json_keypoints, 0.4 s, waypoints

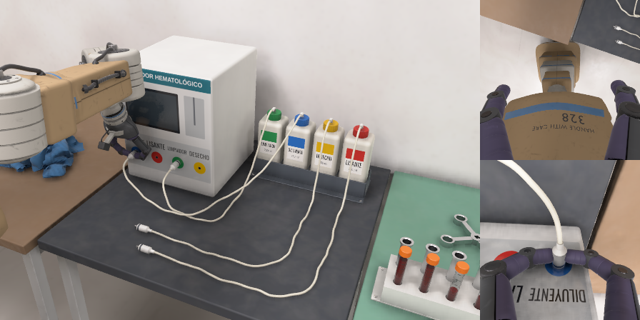R 571 -259 75, 32 -12 -94, 34 94 0, 9, tips 0 -14 128, 0 12 129. L 282 -31 493, 0 0 -100, 0 -100 0, 126, tips 0 75 146, 0 -74 147. Camera -464 -603 695, 86 5 -51, 7 -100 2
{"right": {"points": [533.2, -245.4, 187.8, 566.5, -272.9, 74.9, 576.3, -245.6, 74.9], "thumb": [0.0, -13.9, 128.4], "index": [0.0, 11.7, 128.7]}, "left": {"points": [281.8, -31.3, 612.8, 281.6, -104.1, 492.7, 281.6, 42.0, 493.0], "thumb": [0.0, 74.6, 146.0], "index": [0.0, -74.0, 146.6]}}

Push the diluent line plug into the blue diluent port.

{"right": {"points": [530.5, -244.5, 188.0, 565.9, -267.8, 75.3, 572.7, -249.0, 75.3], "thumb": [0.0, 3.5, 117.0], "index": [0.0, -15.3, 108.9]}, "left": {"points": [284.1, -31.9, 612.4, 283.8, -104.7, 492.2, 283.8, 41.4, 492.6]}}
